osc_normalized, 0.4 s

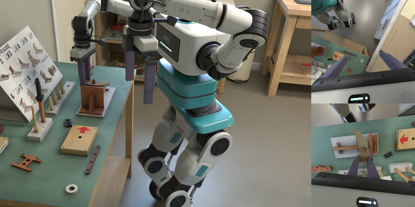R 436 -186 130, 0 0 -100, 71 70 0, 28. L 408 345 379, 0 0 -100, 0 100 0, 128. Base. Camera 742 1129 864, -38 -76 -53, -91 42 6

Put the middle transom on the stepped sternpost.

[0.001, -0.001, -0.059, 0.000, 0.000, 0.000, 1.00, 0.000, 0.000, 0.000, 0.000, 0.000, 0.000, -1.00, 0.000, 0.000, 0.000]
